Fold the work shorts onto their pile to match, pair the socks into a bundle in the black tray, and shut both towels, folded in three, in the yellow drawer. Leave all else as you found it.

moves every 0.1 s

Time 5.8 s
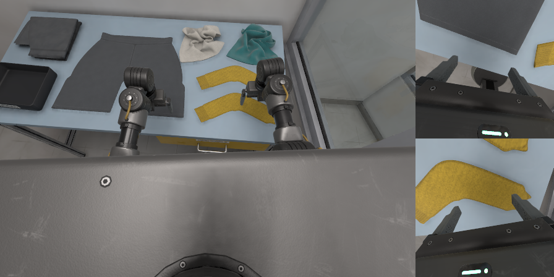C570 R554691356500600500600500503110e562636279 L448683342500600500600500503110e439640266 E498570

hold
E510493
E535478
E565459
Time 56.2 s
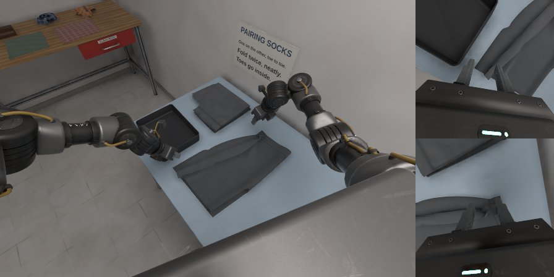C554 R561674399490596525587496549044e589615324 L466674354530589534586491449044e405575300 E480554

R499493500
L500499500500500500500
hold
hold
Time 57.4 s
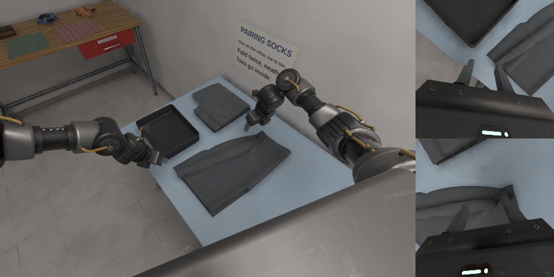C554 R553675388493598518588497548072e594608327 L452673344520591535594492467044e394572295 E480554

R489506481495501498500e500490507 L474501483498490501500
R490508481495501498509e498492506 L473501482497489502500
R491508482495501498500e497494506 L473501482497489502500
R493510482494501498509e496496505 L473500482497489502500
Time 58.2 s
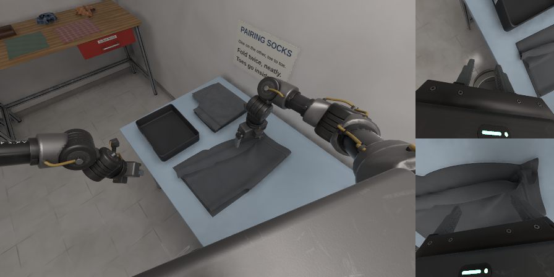C554 R547682373499600504589499546108e592604332 L430673330506594533600494497044e380570286 E480554

R498512487496501499500e497498503 L473501481497489502500e483504484
R500513488e501498501 L473501482498489502500e482507482
R501514489499500500500e503498500 L474501482498490501500
R501516488e504499499 L475501483498491501500
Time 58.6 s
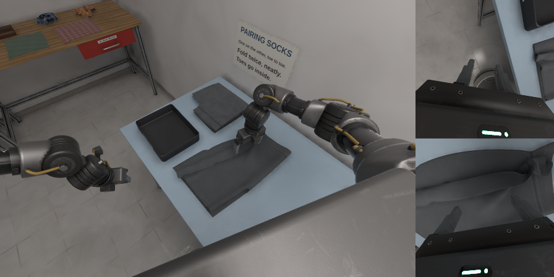C554 R546688369500600500589500545108e591603332 L419674322500595530599496512044e372572279 E480554

R501517490e503500499 L477500484497491501500
R501517492500500500500e501500500 L478500485498491501500
R501516496e499502500 L479501485498491501500
R500515498 L479501485498492501500
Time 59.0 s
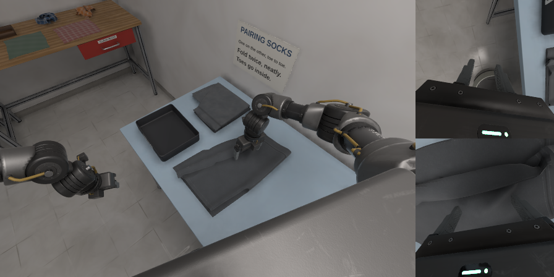C554 R547695365500600500589500545108e592603332 L410674316495596527597498525044e367571274 E480554

R500515500 L480500486498492501500
R501514500 L482500487498493501500
R500508500 L489501492499495501500
R501503500
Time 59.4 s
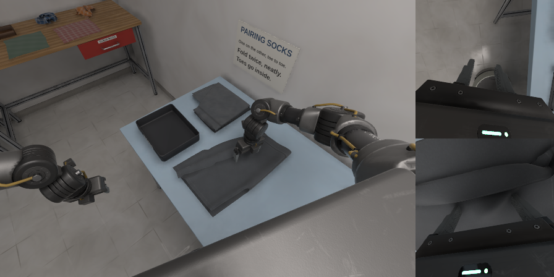C554 R547700365500600500589500545108e590605331 L403674311491597524594500534044e364570270 E480554

hold
hold
hold
hold
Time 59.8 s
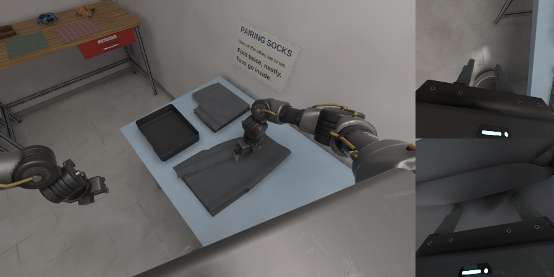C554 R547700365500600500589500545108e590605331 L403674311491597524594500534044e364570270 E480554

R499500500e499505496
Re499509494
R499500500
R498500504e495505499
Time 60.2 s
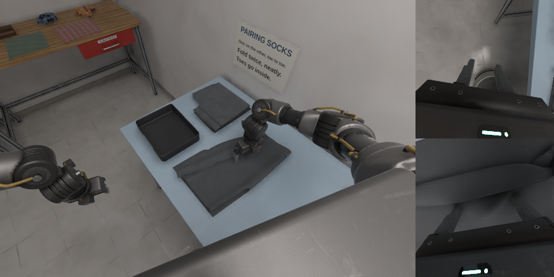C554 R547700366500600500589500545108e590607330 L403674311491597524594500534044e364570270 E480554

R495500508
R494500510
R494499512
R494500512
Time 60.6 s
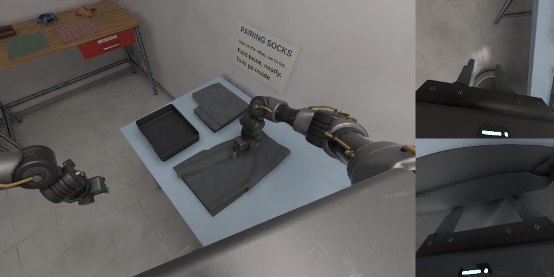C554 R545700369500600500589500545108e586608331 L403674311491597524594500534044e364570270 E480554

R494500512
R494500513
R493499514
R492499515
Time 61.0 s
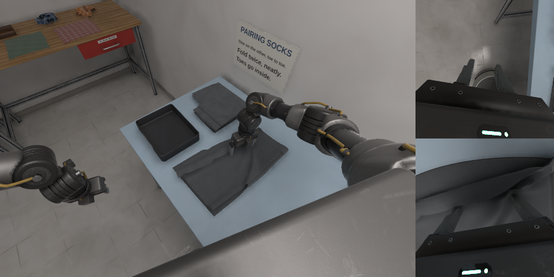C554 R542700375500600500589500545108e580607334 L403674311491597524594500534044e364571270 E480554

R492500514
R492500515
R492500515
R492499516
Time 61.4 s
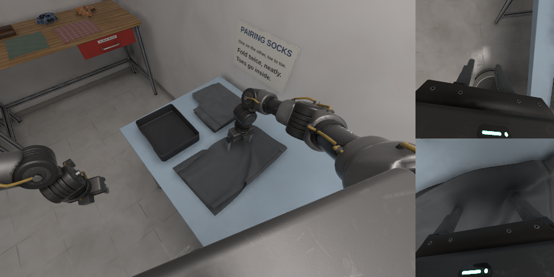C554 R539700381500600500589500545108e572605336 L403674311491597524594500534044e364571270 E480554

R492500516
R492500516
R492500515
R493500515
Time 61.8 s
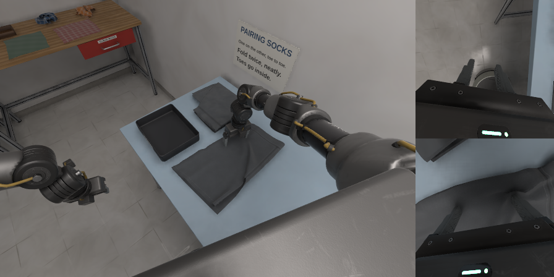C554 R535700388500600500589500545108e560602339 L403674311491597524594500534044e364570270 E480554

R493499517501500500500e453488503
R491500515502500500500e464490501
R491502510e487497500
R496502509e505504499
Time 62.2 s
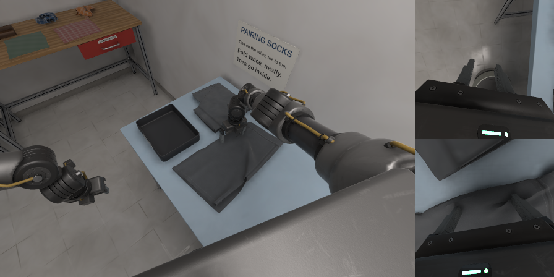C554 R532700393500600501589500545108e548598340 L403674311491597524594500534044e365571270 E480554

R498500511499500500500e505504499 L501499499
R496500512
R493500511
R493500514
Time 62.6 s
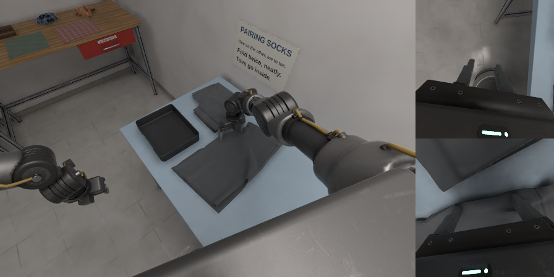C554 R530700398499600500589501545108e548600339 L403674311491597524594500534044e364570270 E480554

R494500514502500499500
R496501508500501499500
R499500503
R500501500500500500500
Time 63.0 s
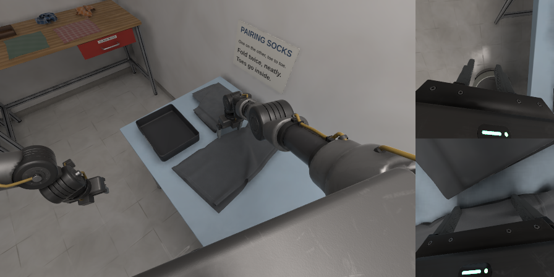C554 R529700400500600499590500544108e545604336 L403674311491597524594500534044e364570270 E480554

hold
R500500501
R500499502500500500492
R498492505503500501500e511515492
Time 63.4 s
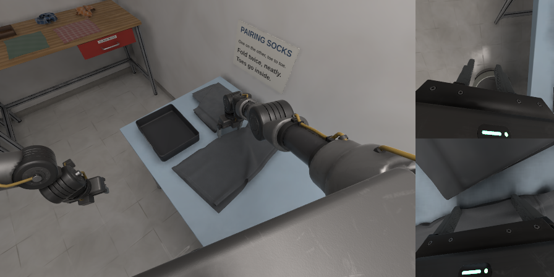C554 R529700401499600500590501544103e545604336 L403674311491597524594500534044e364570270 E480554

R495484506505500502500
R496478504507500503491
R496476503508500505500
R500476500509500505493
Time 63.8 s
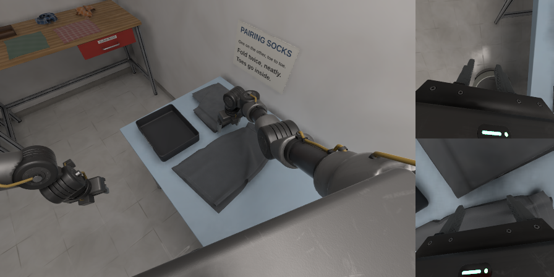C554 R527691403495599510590500544085e552616329 L403674311491597524594500534044e364571270 E480554

R503477495508500504500
R508480487508500504492
R514482479508500504500
R520485472508500504492
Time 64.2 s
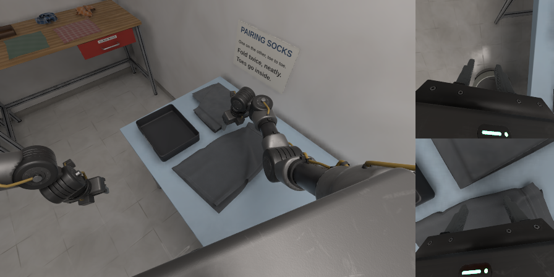C554 R531683397490597522590499544069e557629316 L403674311491597524594500534044e364571270 E480554

R523487470508500504500
R524491471508501504493e498524462
R523494474507503503500
R524496476506505503494
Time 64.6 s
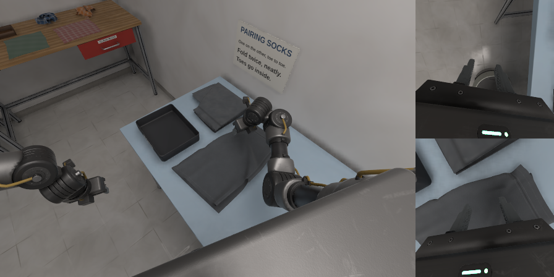C554 R540679386486593533591499542055e556639300 L403674311491597524594500534044e364570270 E480554

R524497478505505503500
R524497480505504502494
R522497482505503502500
R522498483505503502495
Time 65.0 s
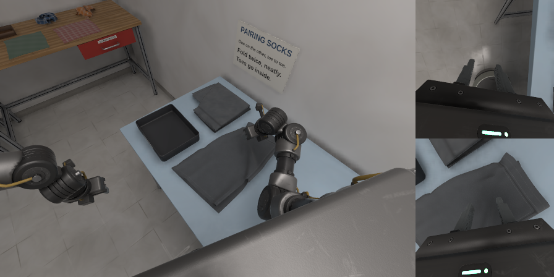C554 R549677378484591540593500537049e552643290 L403674311491597524594500534044e364570270 E480554

R522499484504503502500
R518500487503503501500
R510500493
hold
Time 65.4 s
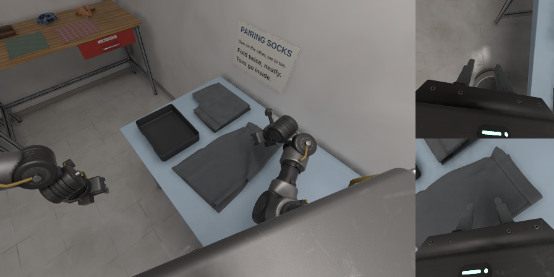C554 R556677373484588544594500534044e549644285 L403674311491597524594500534044e364570270 E480554

hold
hold
Le500504498
Le497512492
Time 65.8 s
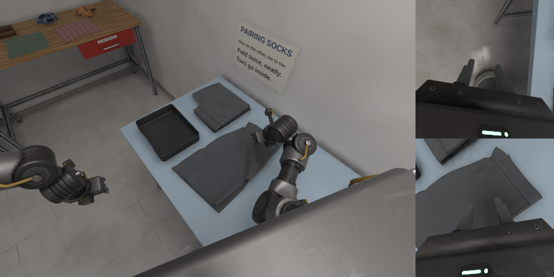C554 R556677373484588544594500534044e549644285 L403674311491597524594500534044e364571270 E480554

L500500500e495522485
Le495527482
Le497527483
Le499527484
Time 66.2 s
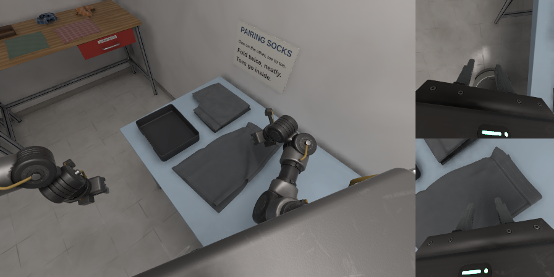C554 R556677373484588544594500534044e549644285 L403674311491597524594500534044e362580263 E480554

Le501528484
Le503528485
Le504527486
Le506527487
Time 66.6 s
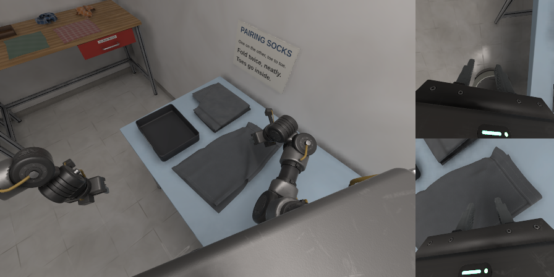C554 R556677373484588544594500534044e549644285 L403674311491597524594500534044e363592257 E480554

Le508526488
Le510527489
Le509522491
hold
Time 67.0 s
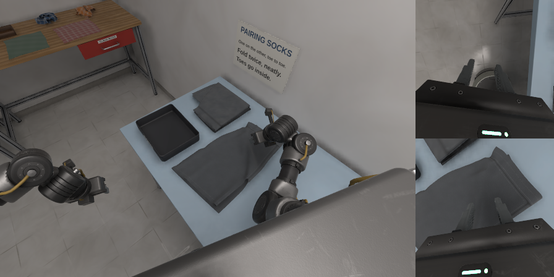C554 R556677373484588544594500534044e549644285 L403674311491597524594500534044e366602252 E480554

hold
hold
B499500499
B492500490
B480500475
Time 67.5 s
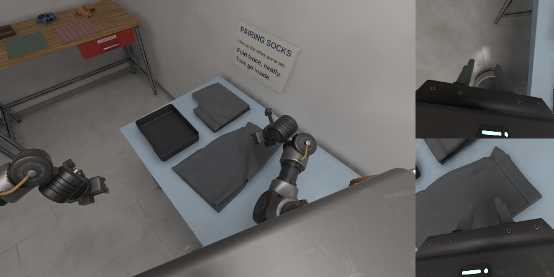C554 R556678373484588544594500534044e550644284 L403674311491597524594500534044e367603252 E480554

R503499498 B465501456
L503497497 B454502441
L504496497 B446503432
R502498498 L503498499500501500500 B443504429
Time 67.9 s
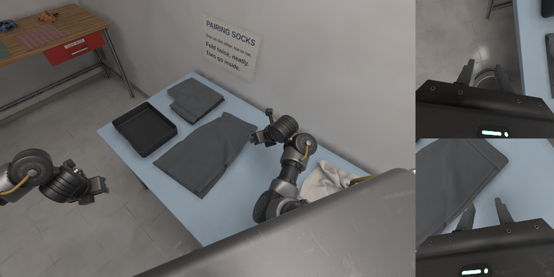C554 R556678373484588544594500534044e549644285 L403674311491597524594500534044e366603252 E480554

R500499499 B446504433
L498501500500500500500 B453503442
R497501501 B463502457
B477501474
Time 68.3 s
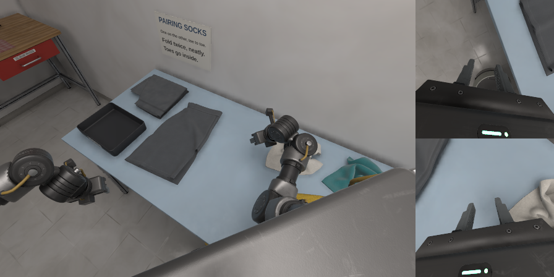C554 R556677374484588544594500534044e548644286 L403674312491597524594500534044e366603254 E480554

R498501502 L498501501 B491500492
R496501504 L497502502 B501500509
R496501504 B507501524
R497500502 L497502501 B510501537
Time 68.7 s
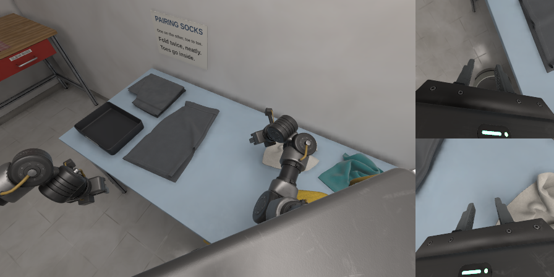C554 R556678373484588544594500534044e549644285 L403674311491597524594501534044e366602252 E480554

L499500498 B512501548
R499499499 B514501558
L500500498 B516501567
B517502574
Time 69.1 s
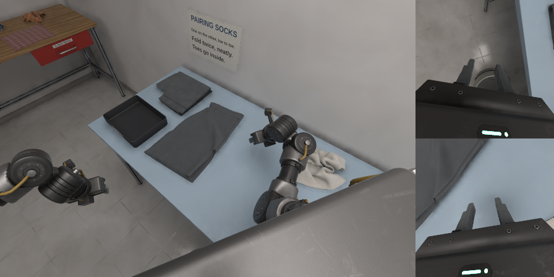C554 R555677374484588544594500534044e549644285 L403674311491597524594500534044e366603252 E480554

R498500501 L498501501 B518502577
L499500500500499500500 B519502578
B519502578
L500499499500500500500 B518502574
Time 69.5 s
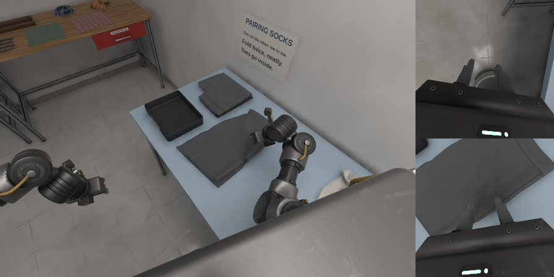C554 R555677374484588544594500534044e549644285 L403674311491597524594500535044e367602252 E480554

B517502570
L500500500 B514501561
R501500499 B512501552
L502500500 B509501540
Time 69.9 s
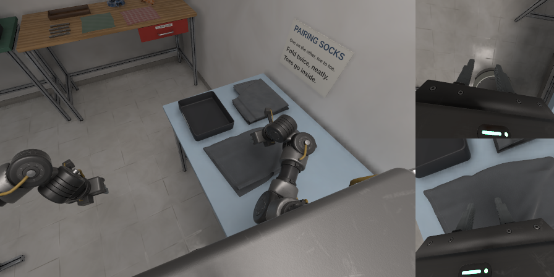C554 R555677373484588544594500534044e548644286 L403674310491597524594500534044e366602250 E480554

R502500499 B507501528
L502499500 B503501514
R503500499 L502499501 B504501505
B510501501
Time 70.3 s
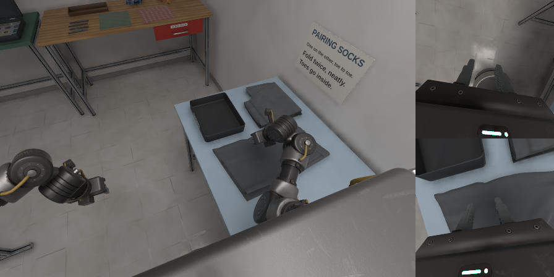C554 R556677373484588544594500534044e549644285 L403674311491597524594500534044e367603252 E480554

B520501500
B531501498
B540500495
B549500493
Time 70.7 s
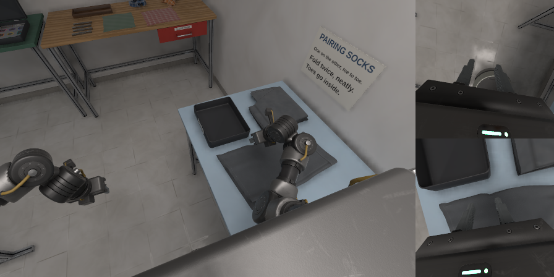C554 R556677374484588544594500534044e549644286 L403674311491597524594500534044e367603253 E480554

B557500494
B563500495
B567499495
B570499496
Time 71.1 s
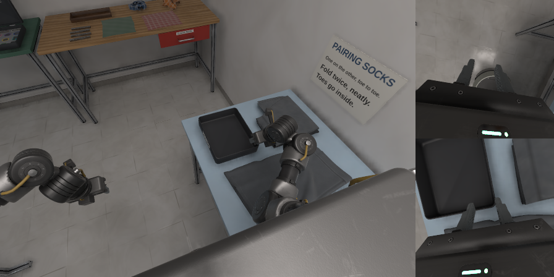C554 R556677373484588544594500534044e549644285 L403674311491597524594501534044e367603253 E480554

B573499497
B572499498
B573499498
B569499499
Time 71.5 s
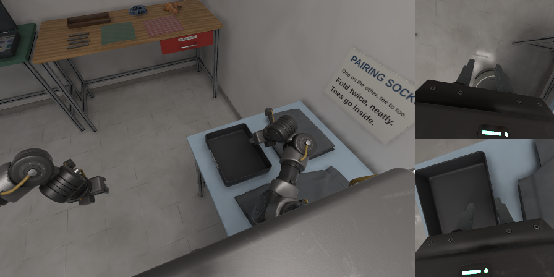C554 R556677373484588544594500534044e549644285 L403674311491597524594501534044e367603252 E480554

R500500500 B564499500
B558499501
B552499502
B544499502
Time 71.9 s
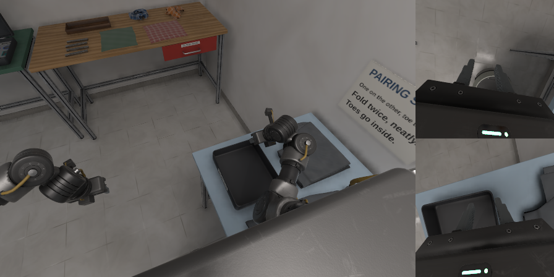C554 R556678373484588544594500534044e549644284 L403674311491597524594501534044e367602252 E480554

L500499499 B534499502
B525499502
B515499502
B505499501
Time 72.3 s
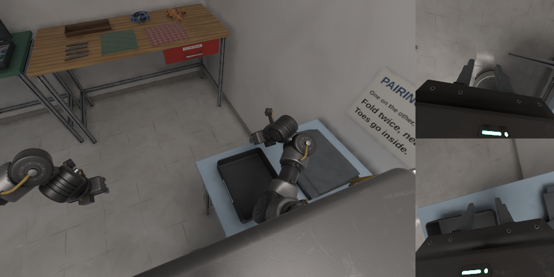C554 R556678373484588544594500534044e549644284 L403674311491597524594500534044e367602252 E480554

B500499496
B499499487
B500499478
R501501501 B500499471
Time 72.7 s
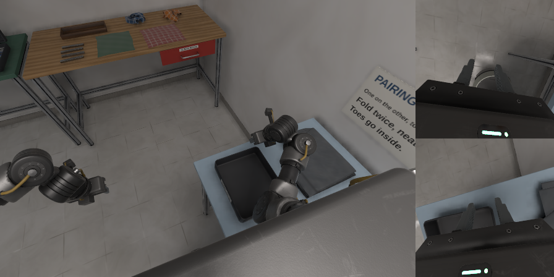C554 R556677374484588544594500534044e549644286 L403674311491597524594500534044e367603253 E480554

L501501502 B500499464
R501500500 L501500501500501500500 B500499457
B500499450
B499499444
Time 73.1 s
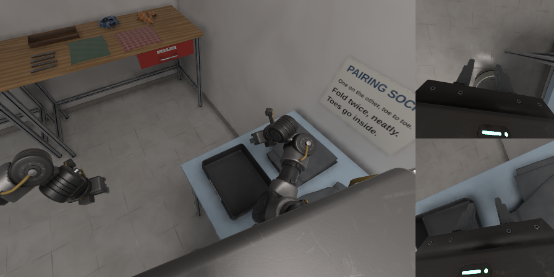C554 R556677373484588544594500534044e549644285 L403674311491597524594500534044e367603253 E480554

R501500500 B499499437
L501500501 B500499433
B500499427
B500499424
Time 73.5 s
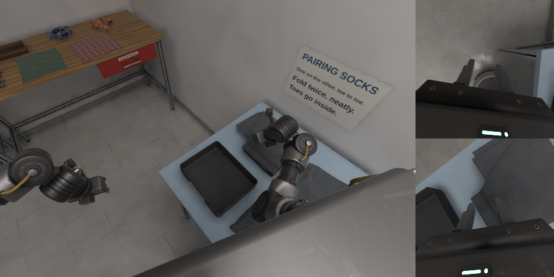C554 R556677373484588544594500534044e549644285 L403674311491597524594500534044e367603253 E480554

R501500500 B500499420
B500499417
B499499415
B499499412
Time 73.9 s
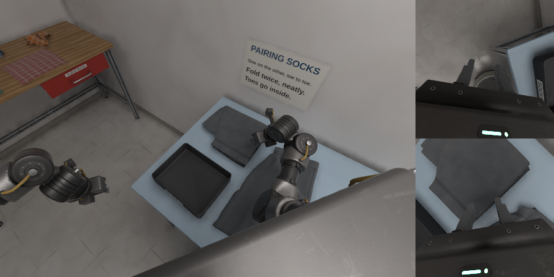C554 R556677373484588544594500534044e549644285 L403674311491597524594500534044e367603253 E480554

L501499500 B499499411
R501500499 B499499411
B499499412
B499499412
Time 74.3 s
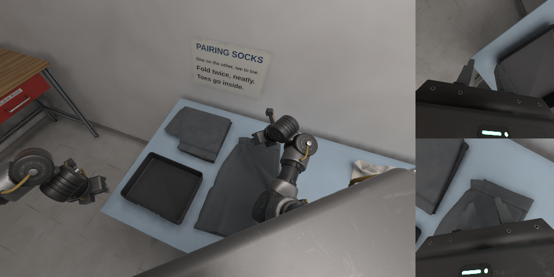C554 R556678373484588544594500534044e548644285 L403674311491597524594500534044e367603253 E480554

B499499414
B499499416
B499499421
B499499422
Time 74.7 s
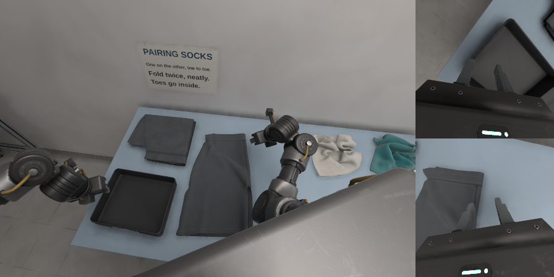C554 R556678373484588544594500534044e548644285 L403674311491597524594500534044e367603253 E480554

L500500499 B499499428
R499499500 B499499433
B499499438
B499499444
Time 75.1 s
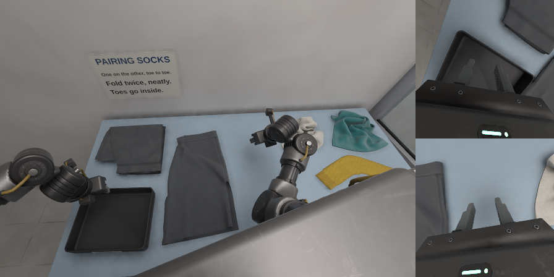C554 R556677373484588544594500534044e550644284 L403674311491597524594500534044e368603256 E480554

L499500499 B499499451
B499499458
R499500500 B500499465
B500499472
